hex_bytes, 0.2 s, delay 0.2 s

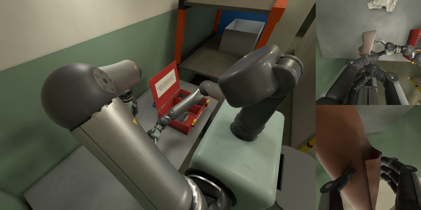R -93 813 474, -55 13 -83, 83 -1 -55, 59, tips 0 -40 144, 23 38 146, 0 37 147, -23 38 146. L -135 543 462, 0 100 -1, 59 1 81, 0, tips 0 -1 141, 23 13 139, 0 -14 149, -23 13 140. Base. Camera 1016, -1 69 73, 100 1 0

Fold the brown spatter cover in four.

7F07FD85F80280A7F186B800800800800800800800800800800800800800800800800800800FFF800800800800800800800800800800800800800800800
